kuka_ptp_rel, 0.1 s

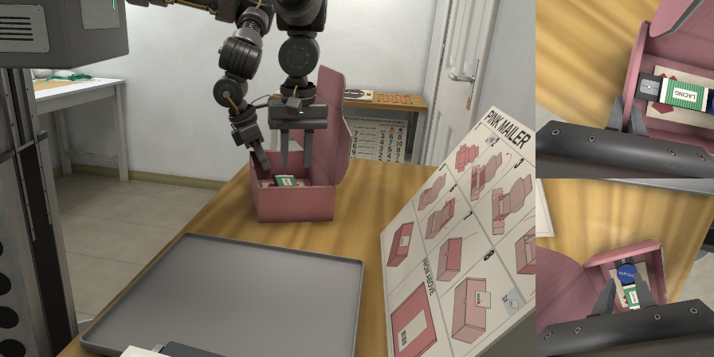R joints 91 14 -108 93 -69 -1 77, 522 -93 122, 2 6 -100, -100 -4 -2, 32. L joints 81 10 -119 111 -71 -43 17, 469 117 43, 42 3 -91, 7 -100 0, 9. Torso joints 778. Base. Camera 430 -897 383, 4 94 -35, 100 -4 3

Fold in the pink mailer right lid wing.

R: PTP_REL {A1 -0.26, A2 4.87, A3 0.63, A4 2.34, A5 2.28, A6 -0.20, A7 -1.36}
R: GRIP(0.0)
L: PTP_REL {A1 0.07, A2 0.18, A3 0.00, A4 0.23, A5 0.04, A6 -0.07, A7 0.01}
L: GRIP(0.0)
